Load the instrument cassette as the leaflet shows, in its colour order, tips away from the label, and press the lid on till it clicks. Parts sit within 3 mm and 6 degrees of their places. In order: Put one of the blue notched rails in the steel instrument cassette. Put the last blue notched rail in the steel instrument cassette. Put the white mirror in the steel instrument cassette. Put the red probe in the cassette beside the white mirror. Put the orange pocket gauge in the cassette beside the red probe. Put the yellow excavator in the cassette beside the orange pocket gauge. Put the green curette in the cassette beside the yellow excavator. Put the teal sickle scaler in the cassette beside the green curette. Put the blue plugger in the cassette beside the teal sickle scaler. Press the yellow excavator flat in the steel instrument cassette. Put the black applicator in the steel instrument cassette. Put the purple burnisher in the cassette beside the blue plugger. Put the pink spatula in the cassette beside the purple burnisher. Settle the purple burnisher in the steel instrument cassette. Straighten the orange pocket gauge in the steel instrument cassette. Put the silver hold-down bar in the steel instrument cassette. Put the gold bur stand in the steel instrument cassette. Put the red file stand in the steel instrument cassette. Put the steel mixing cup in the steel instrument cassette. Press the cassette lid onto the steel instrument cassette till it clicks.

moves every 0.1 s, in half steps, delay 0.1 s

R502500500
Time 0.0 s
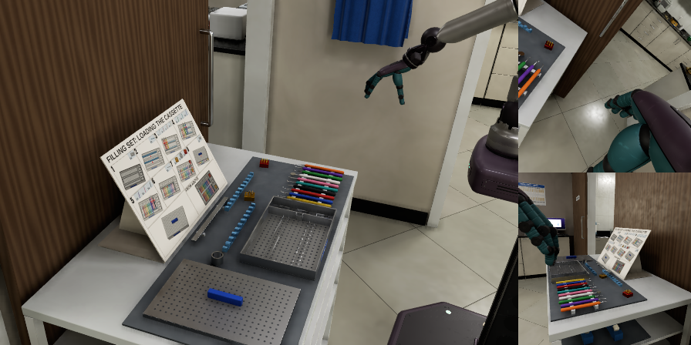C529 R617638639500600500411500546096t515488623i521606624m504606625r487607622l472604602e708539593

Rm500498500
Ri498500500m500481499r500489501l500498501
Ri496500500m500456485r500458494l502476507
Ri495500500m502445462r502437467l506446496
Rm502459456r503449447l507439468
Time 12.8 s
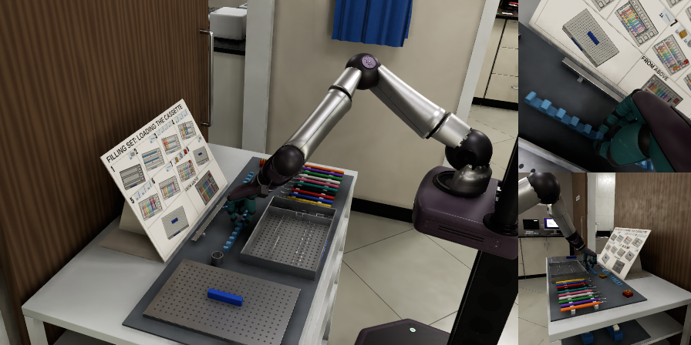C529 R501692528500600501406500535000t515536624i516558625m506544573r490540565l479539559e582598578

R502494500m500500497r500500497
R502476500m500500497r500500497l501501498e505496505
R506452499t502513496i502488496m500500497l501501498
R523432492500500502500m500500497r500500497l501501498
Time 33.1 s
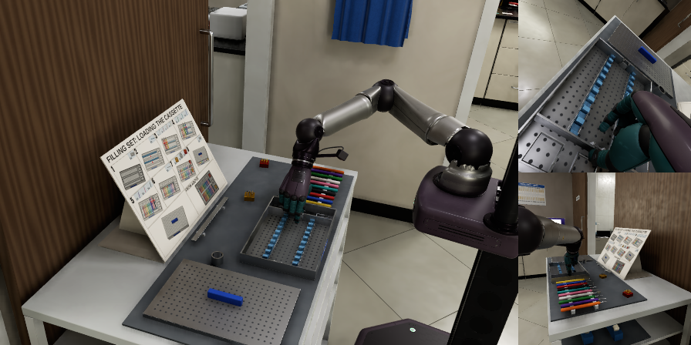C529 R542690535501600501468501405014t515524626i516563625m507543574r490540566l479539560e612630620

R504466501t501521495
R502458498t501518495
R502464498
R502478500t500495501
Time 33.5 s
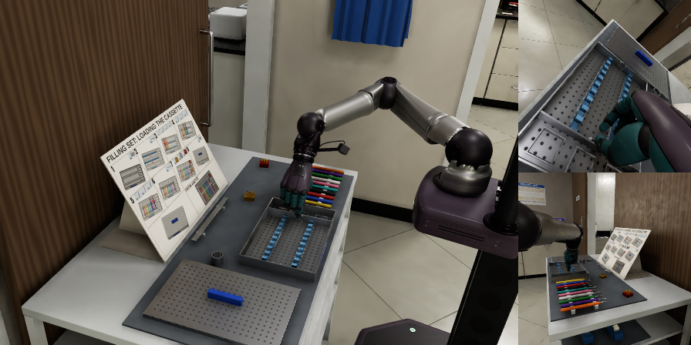C529 R542684535500600500468500405000t516545621i516563625m507543574r490540566l479539560e613627620

R502488502t499488503
Rt499487503
hold
hold
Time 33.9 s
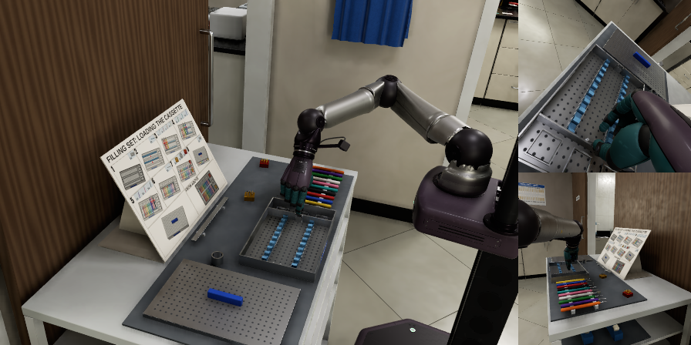C529 R542683535500600500468500405006t515532624i516563625m507543574r490540566l479539560e614626620

R509496519t500499501
R521492541t500504500i500496499m500500499r500500499l500500499e538512518
R535492571t500502500i500498500m499500500r500499500l500501500e568514529
R547494593t500504499i500496499r500500499e591520535
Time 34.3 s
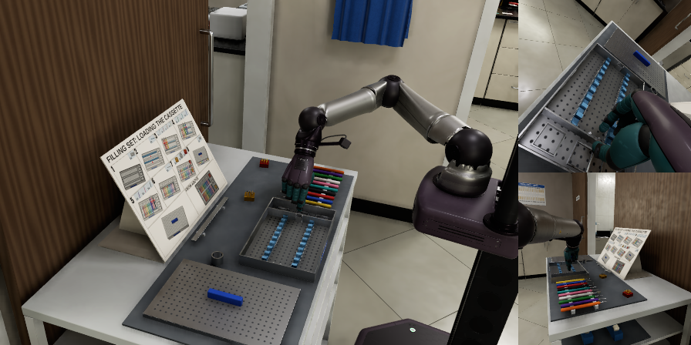C529 R544682541500600500468500405004t515533624i516560625m506543574r490540566l479539559e619627623

R553498608t500499500i500502500m500500501r500500501l500500501e601522533
R556498614500502500500t500504499i500497499m500500499r500500499l500500499e606520528
R559500616t501508498i501494498m500500497r500500497l500500498e607520522
R559500616t501511497i501490497l501500497e602518515
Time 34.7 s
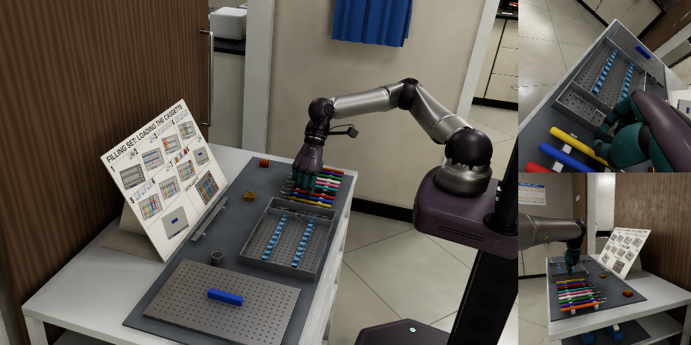C529 R553682560500600500467500406000t515537623i516558624m506543573r490540565l478540559e637631628

R558500614i501492498m500500497r500500497l501501497e597520509
R556498614t499492502i499506502m500500502r500500502l500500502e592514504
R556498612i499507503r500500502l500500502e583512500
R553500606500502500500e577514497
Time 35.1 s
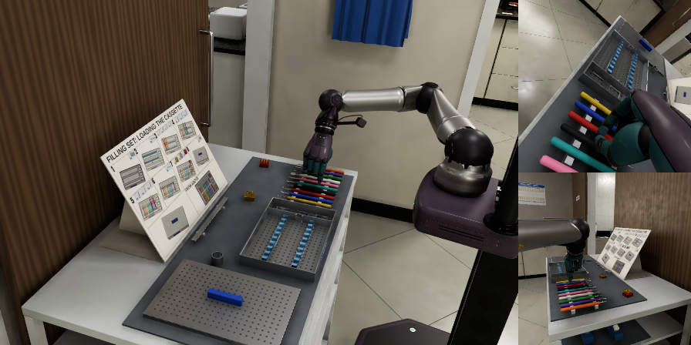C529 R563682580500600500467500406000t515536623i516558625m506543573r490540564l479540559e654634629

R541512584m500500502r500500502l500499501
R528524558m500500501
R515524528502500498500
hold
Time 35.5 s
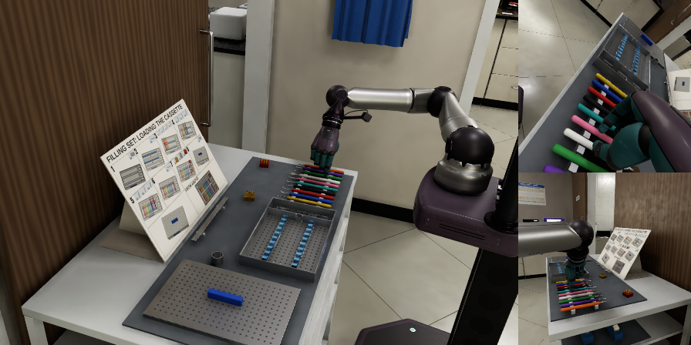C529 R568685592500600499466499406004t515533624i516560626m506543574r490540566l478539560e662637629

hold
hold
R502498498
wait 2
R499498496
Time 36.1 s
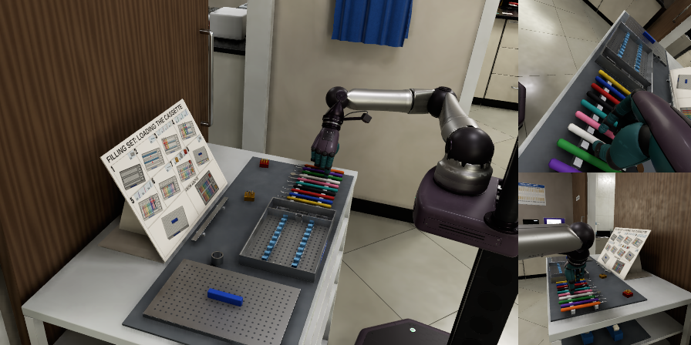C529 R568685592500600500466500406004t515533624i516560626m506543574r490540566l478539560e662636629

hold
hold
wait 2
R492506503
R483512505
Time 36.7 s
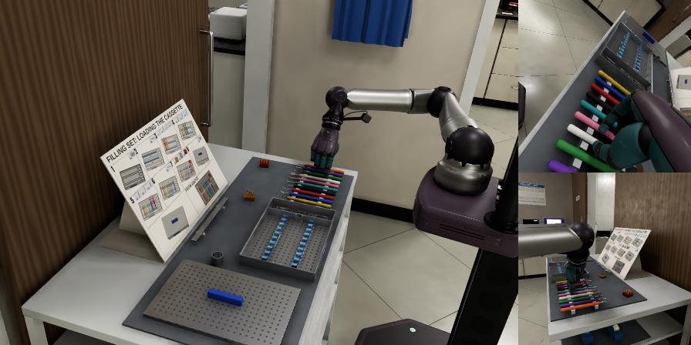C529 R568685592500600500466500406004t515533624i516560626m506543574r490540566l478539560e661636629

R477520508
R479524506
R487524504
R494522501
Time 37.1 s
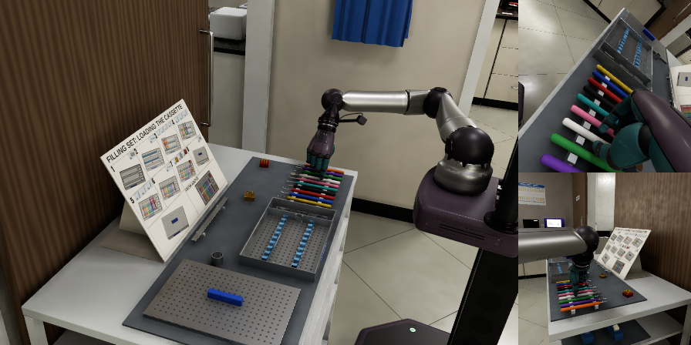C529 R564689593500600500466500406004t515533624i516560626m506543574r490540566l478539560e658638629

R500516500
hold
hold
hold
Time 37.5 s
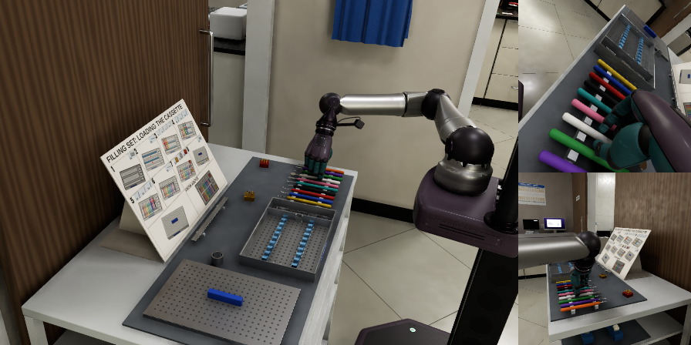C529 R564691594500600500466500406002t515534624i516560626m506543574r490540566l478539560e657639629

Rt500498501
hold
Rt500503501i500494500
hold
Rt500505500
Rt501504498i501495498r500500499
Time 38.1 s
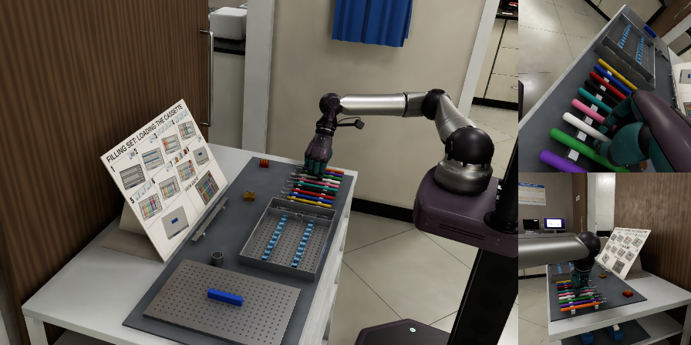C529 R564691594500600500466500406000t515535625i516558627m506543574r490540566l478539560e657639629

Rt501509497i502491497m500500498r500501498l501501498
Rt501512496i502487495m500500497r500500497
R500488498t501512496m500500497r500500497l501501497
R500470498t501513496i502487495m500500497r500500497
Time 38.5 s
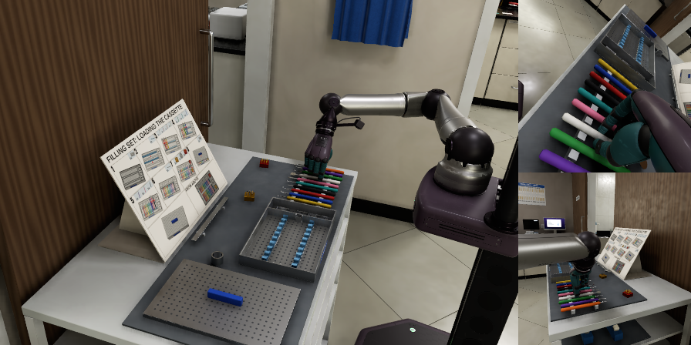C529 R564692594500600500466500406000t515536625i516557626m506543572r490540564l479540558e657638629

R495452483m500500497r500500497l500500498e494484501
R488446455m500500497r500500497l500500498
R478454423
R470472398m500500497r500500497l500501498
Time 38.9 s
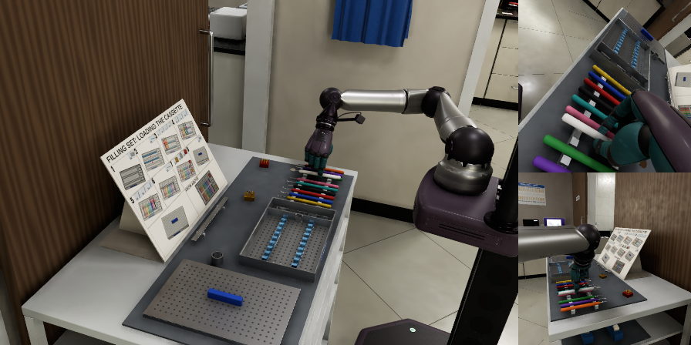C529 R563684590500600500466500406000t515536625i516556626m506544569r491540560l479540555e655635629

R465488380e435482499
R462496375500498502500i502488496m500500497r500501497l500501498e424488497
R462498373e418490494
R462498373m500500497l500501498e408482488
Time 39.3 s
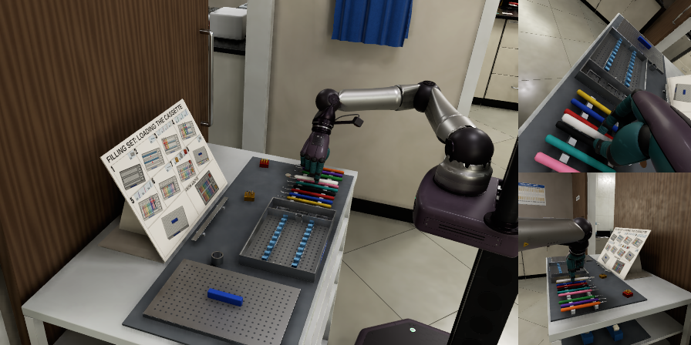C529 R557682570500600501467501406000t515536624i516557626m506544566r491541558l479541553e642631629

R462500373m500501498r499501499e404478482
R462498373e401476477
R462498373e399474471
R464498372t502512496m500501499r500502499e396476463
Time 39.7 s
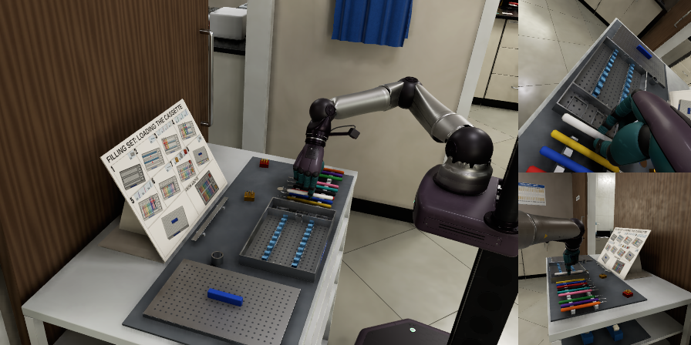C529 R550682549500600501467501406000t515536624i516557626m506545563r490542556l478542551e625627625

R464498372e395474455
R464498374e393478448
R462498375e394478439
R462498375e397480433
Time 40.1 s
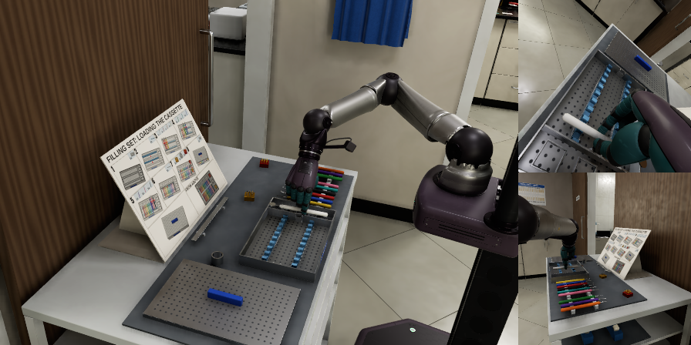C529 R543682527500600501467501406000t515536624i516557626m506546563r490543556l478542551e607623617

R462498375e402480428
R465496378e407482421
R469502394e423488428
R478514421e441498441
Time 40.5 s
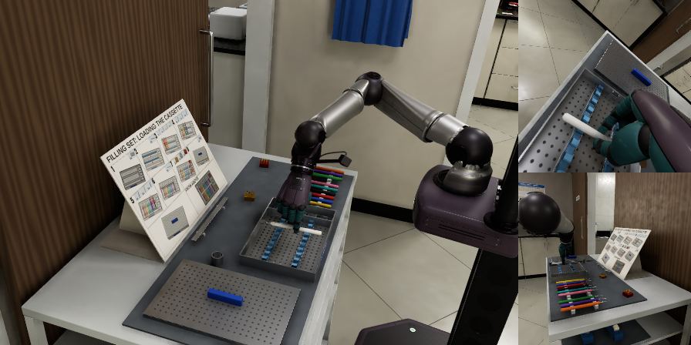C529 R536682506500600501467501406000t515536624i516557626m506546563r490543556l478542551e591619603

R487520451e466506467
hold
hold
hold
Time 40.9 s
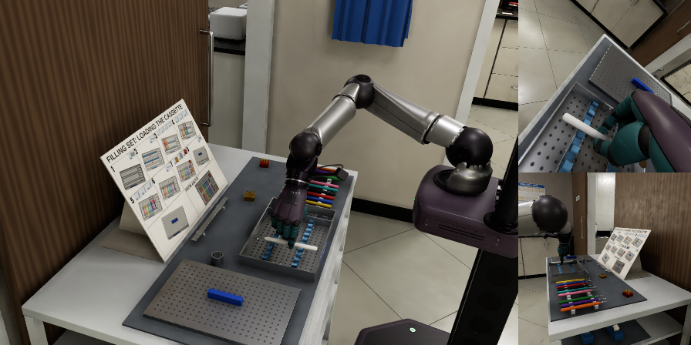C529 R534685497500600501467501406000t515536624i516557626m506546563r490543556l478542551e586620599

hold
hold
hold
R502498502
R503498504
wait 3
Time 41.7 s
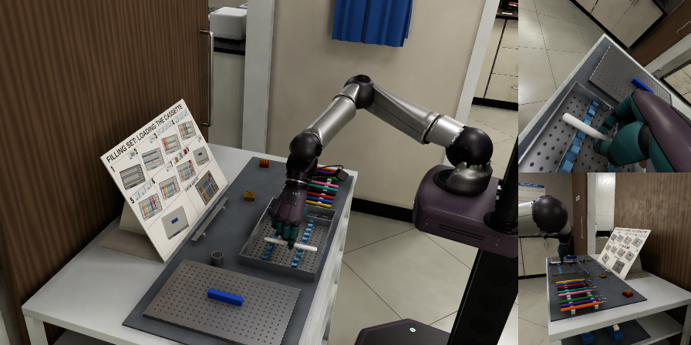C529 R534685498499600500467500406000t515536624i516557626m506546563r490543556l478542551e586620599

R502510500500502500500
R502520500
R504526501
R504522501500502500500
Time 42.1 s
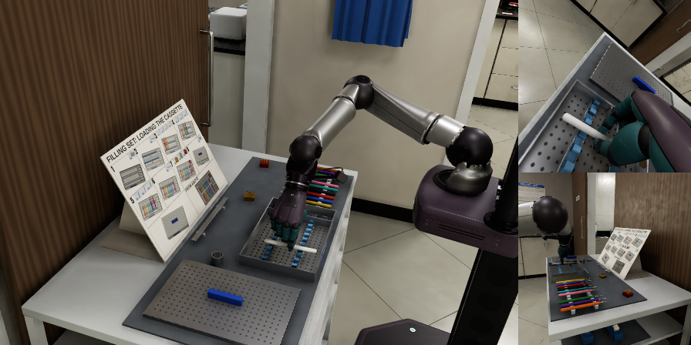C529 R534687498500600500466500406000t515536624i516557626m506546563r490543556l478542551e586621599

hold
hold
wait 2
Rt501506498i501493498
Rt500501500i500499500
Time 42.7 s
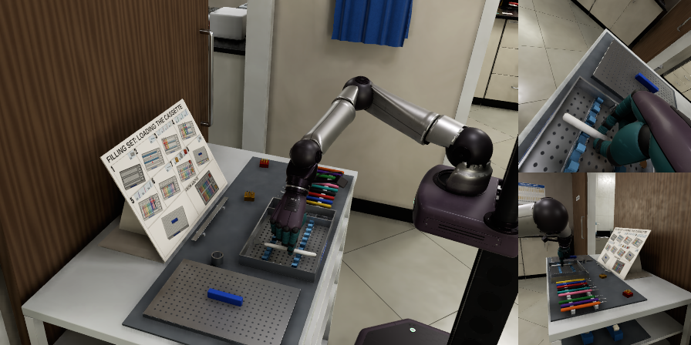C529 R534689498500600501466500406000t515536624i516557626m506546563r490543556l478542551e586621599

Rt500498500i500502500
Rt500496500i500504500
Rt500495499i499506499m500500502r500499502l500499501
Rt500496500m500498506r500496503l500500503
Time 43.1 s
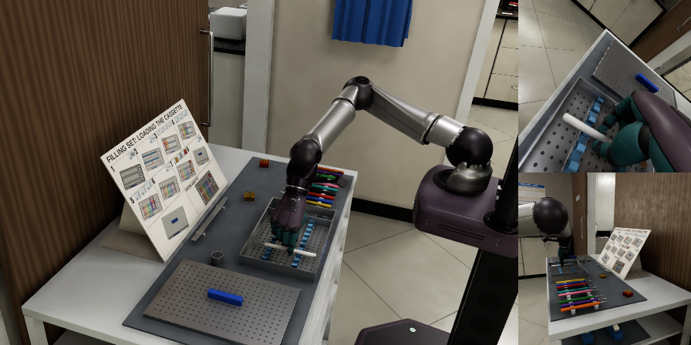C529 R534689498500600501466500406006t515532624i516561626m506546563r490543556l478542551e586621599

Rt500499500i499502499m500499504r500499505l500499504
Rm500499506r500499504
R502500502492500503500i500499500m500501504r500501505l501498505
R503500506481500507500r500499505l501498503
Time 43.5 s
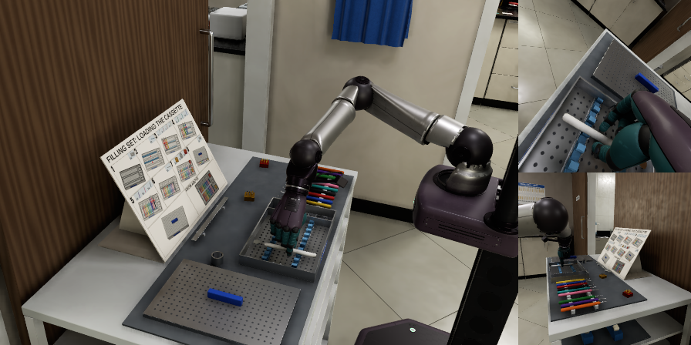C529 R534689498499600500466500406008t515531624i515563625m507544570r490541562l478540556e586621599

R503500508470498511500m500500502l501499503
R504500510464498512500m500500502r500500502l500500502e541588552
R505500507462498513500r500500501
R505500507462498513500m500500502l500500501
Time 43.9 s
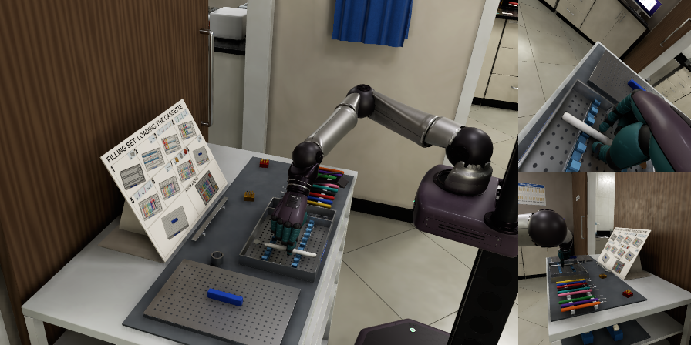C529 R534689498493598481467480408007t515531624i515563625m507544572r490540565l479539559e593634607

R503500508462498513500
R503502508462498513500e557628527
R503502508462500513500m500499501e562636516
R505502507462500513500
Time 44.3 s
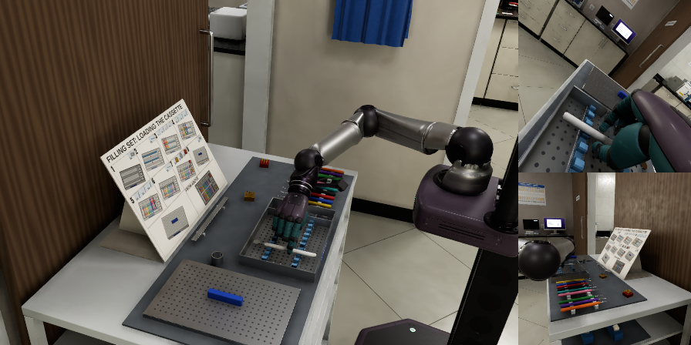C529 R534690498487590459470457415007t515531624i515563625m507544574r490540566l479539560e602654612

R505502505470500511500
R503502504481500507500
hold
hold
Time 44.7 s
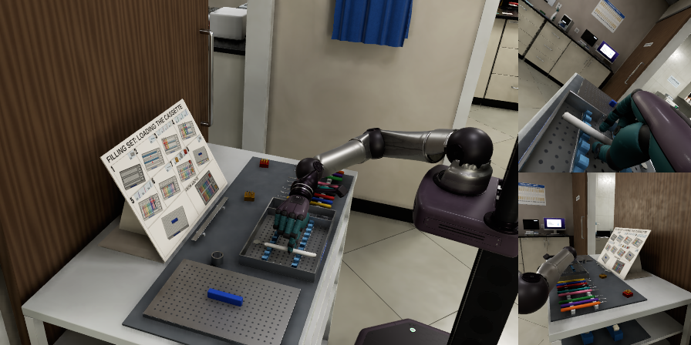C529 R534690499482583447473444422007t515531624i515563625m507543574r490540566l479539560e609669612

hold
Rt500505500i500495500
hold
Rt500505500i500495500
Rt500505500i500495500
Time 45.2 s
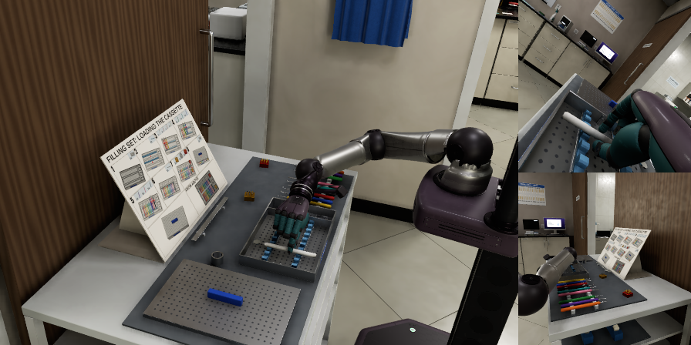C529 R534690499482583447473444422001t515535625i516559626m507543574r490540566l479539560e609669612

Rt501503499i501496499
Rt501507497i502491496m500500497r500500498l500500498
R502496500t501511496i502488495r500500497l501500497
R501480492m500500497
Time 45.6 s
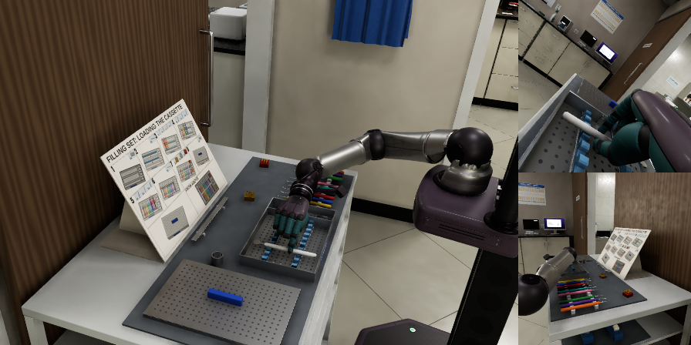C529 R534690499482583447473444422000t515535624i516557625m507543573r490540565l478539559e609669612

R496464478t501512496m500500497r500500497l501501497
R488460453504500501500m500500497r500500497
R480470434506502501500m500500497l500500498e430442474
R480490434m500500497r500500497l500500498e436456469
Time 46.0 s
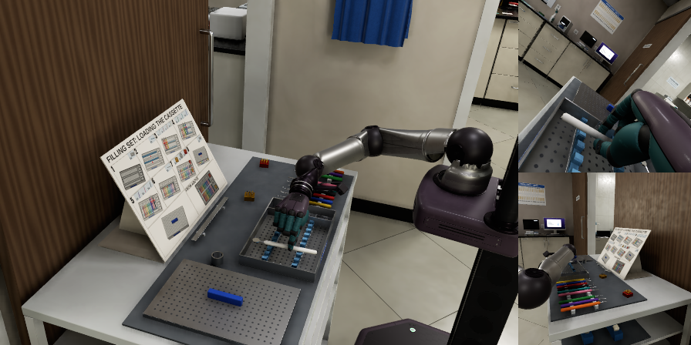C529 R533685494482584448473445421000t515536624i516557625m507544569r490540561l479540555e601661610

R485508450
R493512473m500500497r500501497l500501498
hold
Rm500500497l500501498
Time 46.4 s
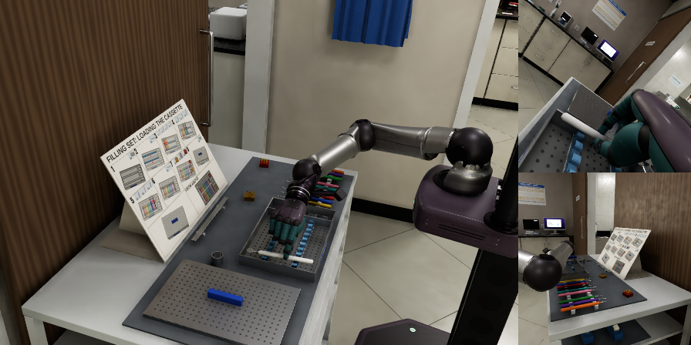C529 R530686486482584450472446420000t515537624i516557625m507544566r491541558l479540553e596659606

Rr499501499
hold
R502498500502500500500t502510497m500501499r499501499l500501499
hold
hold
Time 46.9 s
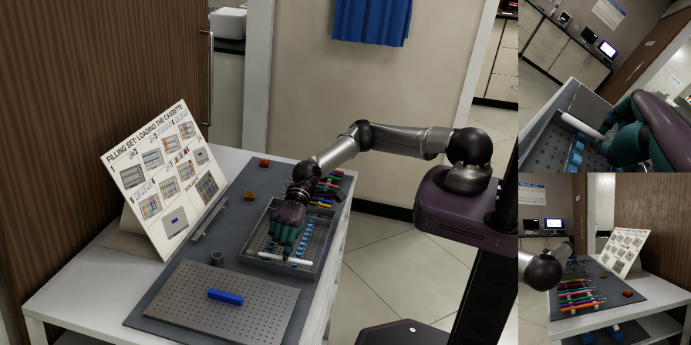C529 R530686486482585450472447420000t515537624i516557625m507544563r490542556l478542551e595658606

hold
R502512502500502502500
R503524504
R502528502
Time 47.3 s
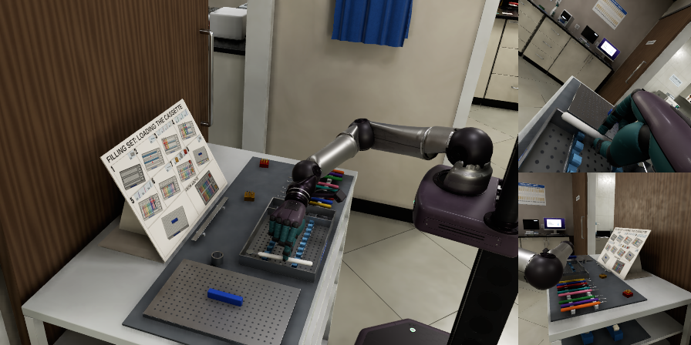C529 R530687486481585451472447420000t515537624i516557625m507545563r490542556l478542551e596658606

R502522498500502500500
hold
R502504498
hold
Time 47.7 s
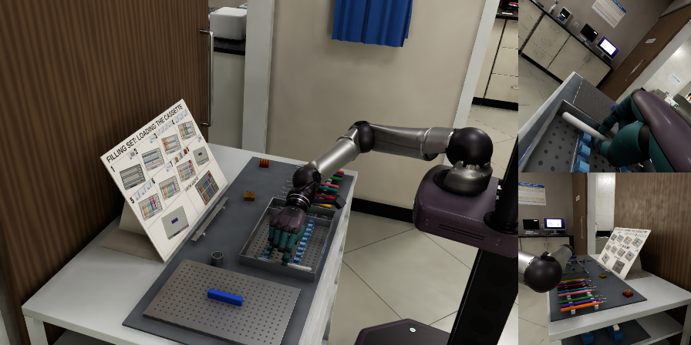C529 R530691486481585451471447420000t515536624i516557625m507545563r490542556l478542551e596660606

hold
R502498502t501505498i501495498
R503496504t499500500i500500501
R505496505t500498500i500502500
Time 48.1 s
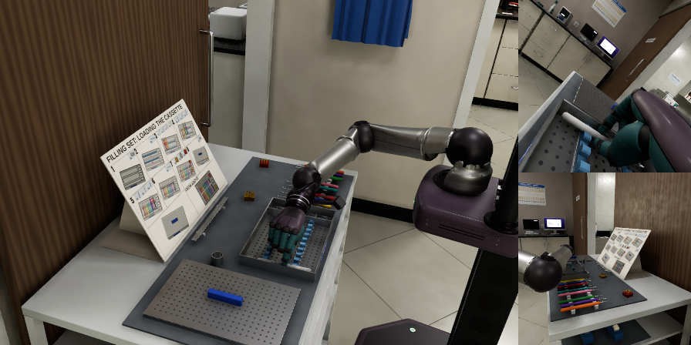C529 R530691486481585451471447420000t515536624i516557625m507545563r490542556l478542551e596660606

R505492505t500496500i499504500
R505476505
R506458511t500497500m500500502r500500501l500499501
R517454540506500499500t500498500i500502500m500499505r501498503e521464527
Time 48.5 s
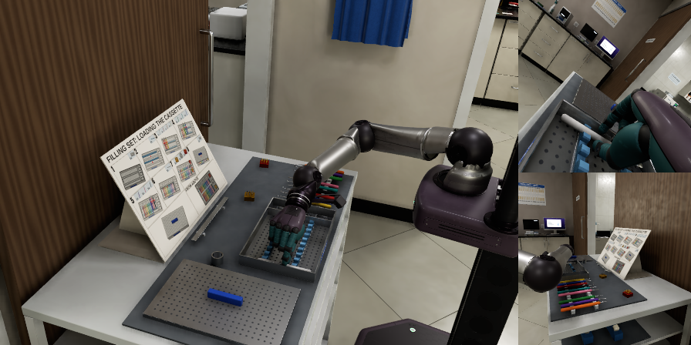C529 R530689486481585451471447420006t515532624i515561625m507545563r490542556l478542551e596657607

R530462576513500496500i500502500m500499504r500499506l501498505e544456545
R541476607519500493500m499499507l501499503e569458559
R548486622523500490500r500500503l501499506e579460559
R551494627525498490500m499500505r500500502e585464554
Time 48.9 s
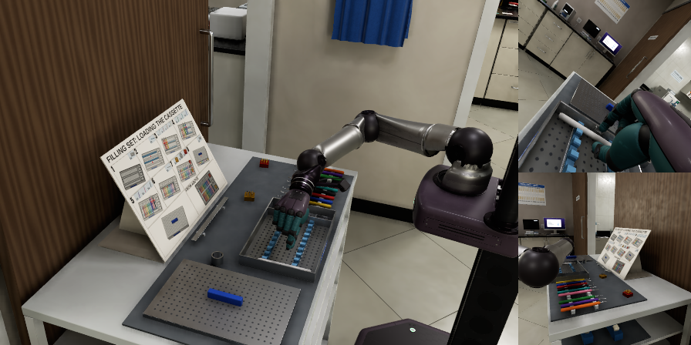C529 R535683500483589457470454417007t515531624i516563625m506543570r490541562l478540555e606650616

R553496629525498490500m500500502r500500502l500499504e590462551
R551496631525498490500m500500502r500500502e591464545
R551496631525498490500r500500502e590464539
R551498631527498489500r500500502e587468532
